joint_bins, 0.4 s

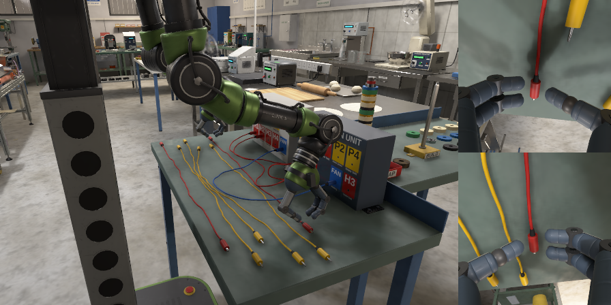R joints 6 -1 73 -13 -108 -3, 370 -300 822, 5 -18 -98, 100 2 5, 24, tips 0 -21 129, 12 20 130, -12 20 130. L joints 24 4 67 -23 -102 -19, 368 415 822, 5 18 -98, -100 1 -5, 23, tips 0 21 129, 12 -20 131, -12 -20 130. Torso joints 819. Base. Camera -60 -850 1280, 35 86 -37, 92 -38 -1

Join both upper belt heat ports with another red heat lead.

131 134 109 127 142 129 48 128 128 128 128 128 128 128 128 128 131 135 107 129 143 131 48 128 128 128 128 128 128 128 128 128 128 128 128 128
